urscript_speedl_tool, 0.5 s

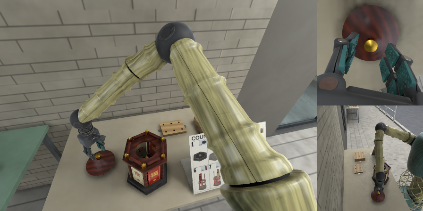R -329 636 434, 0 100 0, -52 0 -86, 52. Base. Head -15 37. Camera 764, 0 61 79, 100 0 0

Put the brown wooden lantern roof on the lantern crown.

speedl(in_tool([0.003, 0.003, 0.061, 0.00, 0.00, 0.02]), a=5)
rq_move(135)
set_base([0.000, 0.000, 0.000])
set_head([0.00, 0.00])
